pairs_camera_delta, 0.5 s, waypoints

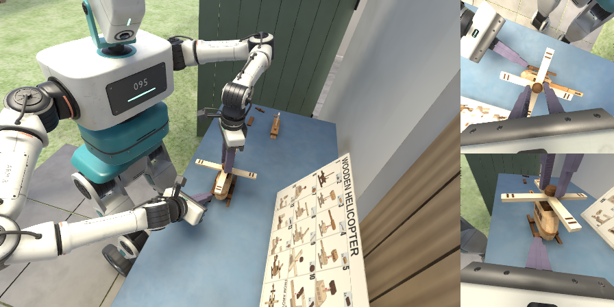R -78 148 859, 41 -2 91, 81 46 -35, 0. L -12 36 827, -10 71 69, -23 -69 68, 35. Base. Camera 733, 11 -71 -69

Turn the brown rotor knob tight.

R: position x=-2 y=+6 z=+5 rotation rx=-0.5 ry=-0.7 rz=+0.6 grip=+1 | L: position x=+0 y=+1 z=+1 rotation rx=-0.1 ry=+0.8 rz=+0.7 grip=-14
